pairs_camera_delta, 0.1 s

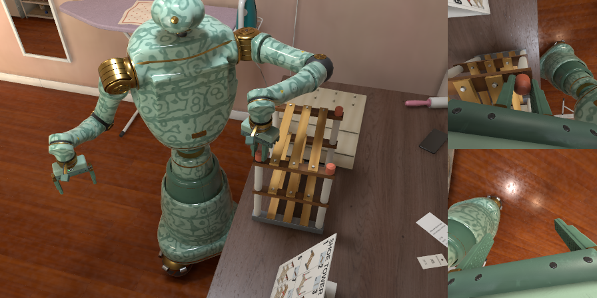R -538 134 1589, 3 72 70, -92 29 -26, 110. L 113 18 1371, 4 72 69, -80 -39 45, 26. Base. Camera 1305, -3 -72 -70

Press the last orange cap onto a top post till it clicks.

R: position x=+0 y=+0 z=+0 | L: position x=+0 y=+3 z=+3 grip=-10 | base forward=+0 left=+0 turn_left=+0.0
